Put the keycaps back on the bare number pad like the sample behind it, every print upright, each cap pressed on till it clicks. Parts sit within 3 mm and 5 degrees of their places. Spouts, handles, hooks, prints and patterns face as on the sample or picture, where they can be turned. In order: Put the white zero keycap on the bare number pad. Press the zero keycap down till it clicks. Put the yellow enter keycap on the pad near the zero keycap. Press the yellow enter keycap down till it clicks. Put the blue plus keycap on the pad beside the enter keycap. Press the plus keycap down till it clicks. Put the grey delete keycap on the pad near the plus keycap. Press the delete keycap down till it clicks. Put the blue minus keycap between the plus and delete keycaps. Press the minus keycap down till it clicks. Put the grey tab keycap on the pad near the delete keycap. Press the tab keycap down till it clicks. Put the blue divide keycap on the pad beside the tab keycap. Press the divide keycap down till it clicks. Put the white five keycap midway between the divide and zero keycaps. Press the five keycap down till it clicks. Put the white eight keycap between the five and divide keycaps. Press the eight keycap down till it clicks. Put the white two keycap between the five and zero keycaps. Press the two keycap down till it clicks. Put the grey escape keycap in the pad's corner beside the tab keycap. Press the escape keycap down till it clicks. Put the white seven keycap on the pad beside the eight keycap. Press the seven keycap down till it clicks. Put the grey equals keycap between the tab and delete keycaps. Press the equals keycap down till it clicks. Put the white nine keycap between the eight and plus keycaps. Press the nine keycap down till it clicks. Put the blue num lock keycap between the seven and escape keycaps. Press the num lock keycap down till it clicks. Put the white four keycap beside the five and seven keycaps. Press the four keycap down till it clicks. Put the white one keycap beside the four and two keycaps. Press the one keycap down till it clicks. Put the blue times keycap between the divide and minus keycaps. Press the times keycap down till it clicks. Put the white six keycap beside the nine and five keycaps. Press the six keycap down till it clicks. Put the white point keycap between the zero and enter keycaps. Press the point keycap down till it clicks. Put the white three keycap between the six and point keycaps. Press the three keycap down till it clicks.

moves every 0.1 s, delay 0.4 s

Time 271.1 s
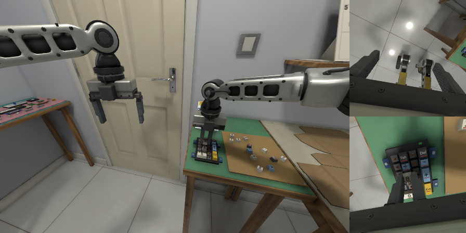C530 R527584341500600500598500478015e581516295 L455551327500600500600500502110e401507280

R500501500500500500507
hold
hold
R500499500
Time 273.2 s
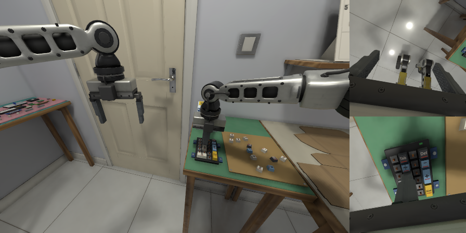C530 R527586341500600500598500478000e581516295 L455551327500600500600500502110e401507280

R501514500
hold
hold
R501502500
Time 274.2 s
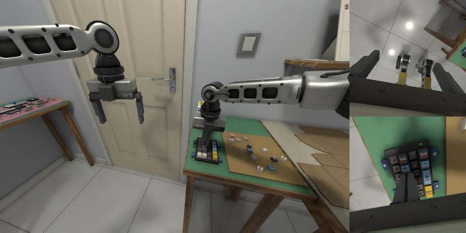C530 R528585341500600500597500477018e581516294 L455551327500600500600500502110e401507280

R550502467499516500500e543507459
R546506470499514500500
R539508475499512500500
R527509483499509499500
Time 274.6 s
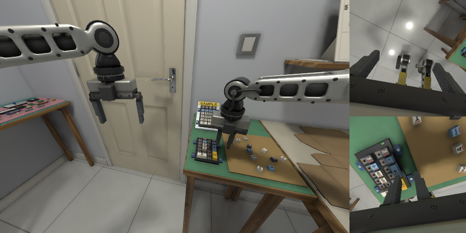C530 R544580331500600501592500460026e598513283 L455551327500600500600500502110e401507280

R515509490500505499500
R506506496
R502502499
hold
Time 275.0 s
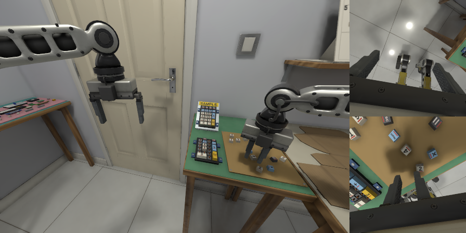C530 R564582318499600500581501441026e614518266 L455551327500600500600500502110e401507280

R500500500
R500501500
R500505499500501500500
R500510499500502500500
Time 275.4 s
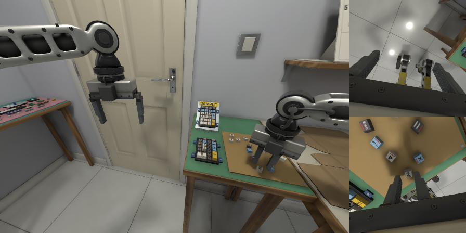C530 R569585315500600500578500438026e617520263 L455551327500600500600500502110e401507280

R501511499e500506502
R500509500e501508502
R500505500e501506501
R500502500
R500501500
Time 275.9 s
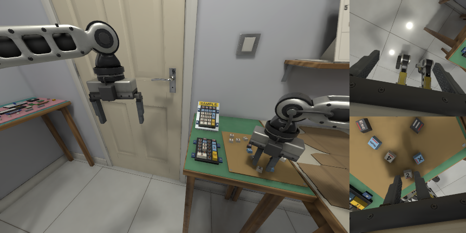C530 R569587315500600500577500437026e617521263 L455551327500600500600500502110e401507280

hold
R500500500500500500474
hold
hold
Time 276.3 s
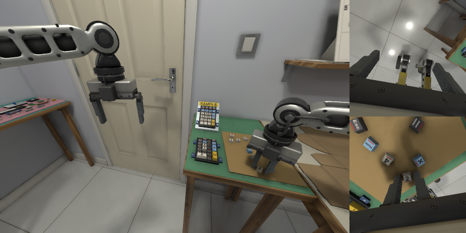C530 R569590315500600500577500436026e618523263 L455551327500600500600500502110e401507280

hold
hold
hold
R500494500
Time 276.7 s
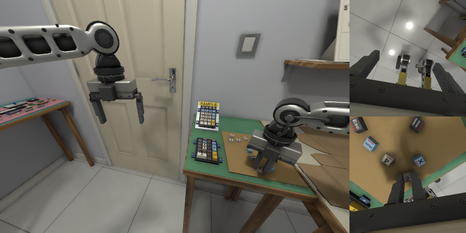C530 R569590315500600500577500436015e618523263 L455551327500600500600500502110e401507280

R499488501
R491487504500498500500
R482490508499494500500
R471490512499491500500
R462489515500488500500
R457491517501487500500
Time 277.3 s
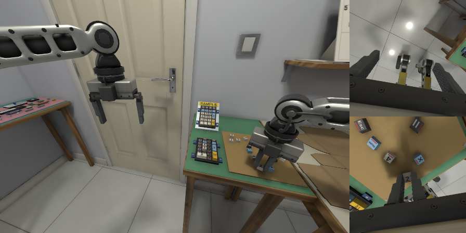C530 R568587315500600501577500437015e618523263 L455551327500600500600500502110e401507280

R456495518500486501500e467489532
R455499519500486501500e465491530
R456502518501487500500
R460503516501488500500
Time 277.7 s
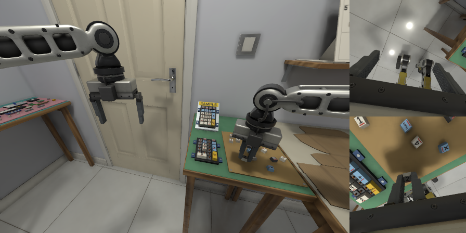C530 R554582321500600500586500449015e610518273 L455551327500600500600500502110e401507280

R466504514500489500500
R477506510500493501500
R487505506501496501500
R495503502
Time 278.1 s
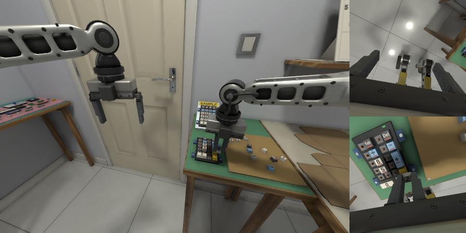C530 R534581328500600500595500468015e594514286 L455551327500600500600500502110e401507280

hold
hold
hold
hold
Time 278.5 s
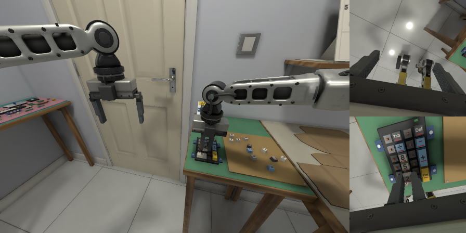C530 R525583332500600500598500478015e585516293 L455551327500600500600500502110e401507280

R500503500
R500507500
R500508500
R500506500
R500504500
R500502500500500500510
